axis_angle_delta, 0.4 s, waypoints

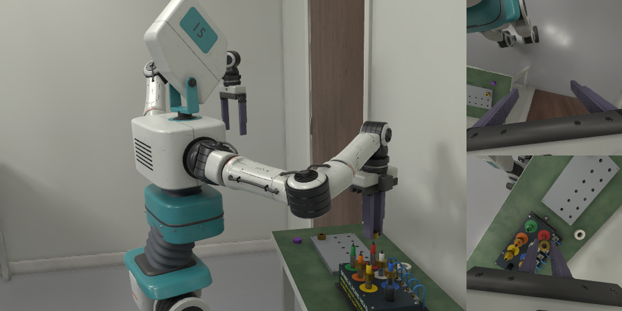R 397 -441 163, 0 1 -100, 99 14 0, 26. L 360 255 343, 0 0 -100, 0 100 0, 128. Base. Camera -417 -1294 652, 43 87 -23, 89 -45 -5

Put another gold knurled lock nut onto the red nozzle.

right position: -0.1 -0.2 -0.4; rotation: -0.13 0.06 0.99 4.1; gripper: 2.0
left position: 0.0 0.0 0.0
base: 0.0 0.0 0.0
